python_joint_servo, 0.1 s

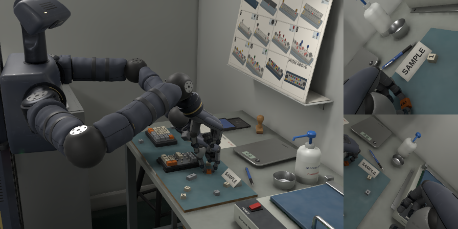R joints 105 75 -89 110 86 -73 24, 506 -344 223, -8 -1 -100, 97 21 -9, 12, tips 15 28 124, 15 66 126, 6 43 74, -10 40 66, -21 39 60. L joints 88 -1 -108 74 54 -60 79, 603 -113 25, 2 0 -100, -98 20 -2, 5, tips 15 -32 124, 15 -61 126, 7 -44 73, -9 -40 64, -21 -39 58. Torso joints 576. Base. Camera 143 -1485 793, 21 91 -36, 97 -23 1
right.servo_j([1.838, 1.316, -1.561, 1.928, 1.508, -1.282, 0.423])
right.gripper.move(0.012)
right.move_thumb(0.015, 0.028, 0.124)
right.move_index(0.015, 0.066, 0.126)
right.move_middle(0.006, 0.043, 0.074)
right.move_ring(-0.010, 0.040, 0.066)
right.move_little(-0.021, 0.039, 0.060)
left.servo_j([1.540, -0.012, -1.878, 1.284, 0.944, -1.042, 1.375])
left.gripper.move(0.005)
left.move_thumb(0.015, -0.032, 0.124)
left.move_index(0.015, -0.061, 0.126)
left.move_middle(0.007, -0.044, 0.073)
left.move_ring(-0.009, -0.040, 0.064)
left.move_little(-0.021, -0.039, 0.058)
torso.move(0.576)
base.move(0.000, 0.000, 0.000)

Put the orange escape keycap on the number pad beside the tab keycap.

right.servo_j([1.838, 1.317, -1.561, 1.930, 1.507, -1.283, 0.425])
right.gripper.move(0.011)
right.move_index(0.014, 0.065, 0.126)
right.move_middle(0.006, 0.043, 0.075)
right.move_ring(-0.010, 0.040, 0.067)
left.servo_j([1.566, 0.010, -1.864, 1.326, 0.952, -1.084, 1.396])
left.gripper.move(0.002)
left.move_thumb(0.015, -0.034, 0.124)
left.move_index(0.016, -0.059, 0.125)
left.move_middle(0.006, -0.043, 0.073)
left.move_ring(-0.010, -0.040, 0.064)
